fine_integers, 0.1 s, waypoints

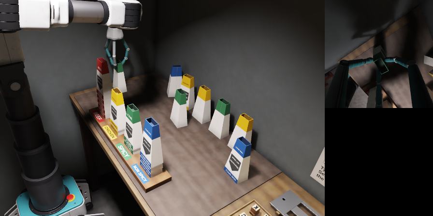R 501 180 959, 0 0 -100, 44 -90 0, 40, tips 0 -26 200, 23 14 199, -23 13 200. Base. Camera -37 -1039 1616, 46 67 -58, 84 -55 3
50097,17966,95865,-30558,-7160,47,4031,0,-2612,19972,2335,1362,19932,-2296,1327,19952,0,0,0

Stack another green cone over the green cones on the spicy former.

50113,17933,95687,-30553,-7159,20,3393,0,-2242,19973,1935,1162,19932,-1996,1127,19952,1,1,1
